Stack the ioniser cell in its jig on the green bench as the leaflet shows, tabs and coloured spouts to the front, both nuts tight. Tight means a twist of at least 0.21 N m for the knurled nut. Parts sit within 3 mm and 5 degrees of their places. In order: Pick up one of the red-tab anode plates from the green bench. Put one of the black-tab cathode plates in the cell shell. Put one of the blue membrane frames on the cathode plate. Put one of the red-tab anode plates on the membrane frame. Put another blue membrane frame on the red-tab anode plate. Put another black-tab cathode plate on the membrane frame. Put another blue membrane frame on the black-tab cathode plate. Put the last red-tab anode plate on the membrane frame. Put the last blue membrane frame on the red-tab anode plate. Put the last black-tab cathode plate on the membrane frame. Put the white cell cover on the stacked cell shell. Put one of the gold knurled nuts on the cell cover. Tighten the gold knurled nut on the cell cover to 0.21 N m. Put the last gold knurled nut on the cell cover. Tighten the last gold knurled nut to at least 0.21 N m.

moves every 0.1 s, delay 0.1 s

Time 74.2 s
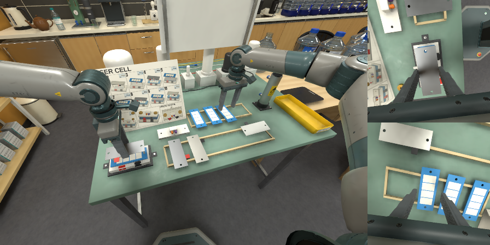C546 R552619396499600500406499465066e609542332 L440613325500600500529500404055e362523297

L500505500490500497500
L499505501488500496500
L499505501488500496500
L499505501491500497500
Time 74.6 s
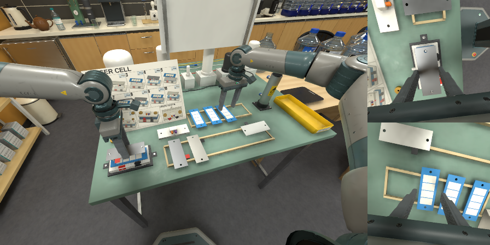C546 R552619396499600500406499465066e609542332 L440615325503600491528490405055e362527298

L499506501e504505505
L499507501
L499507501503499501500
L499507500506499502500
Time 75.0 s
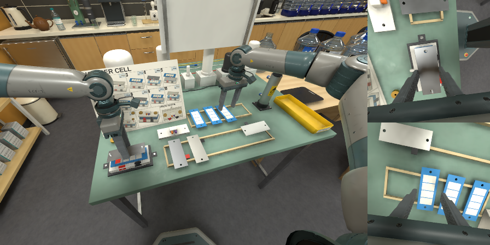C546 R552619396499600500406499465066e609543333 L440616325505599484528483405055e363528299

L499506500508499503500
L500506499509499503500
L499506499510499504500
L499506499510500503500
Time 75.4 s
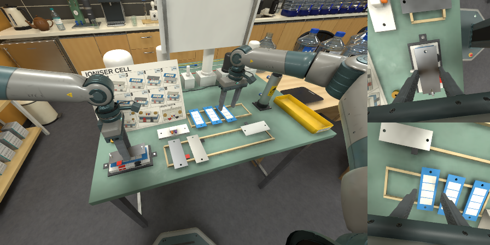C546 R552619396499600500406499465066e609543333 L440619325503600491528491404055e362528299

L499506499508500503500
L499508498505500502500
L500509498
L499499499500500500500
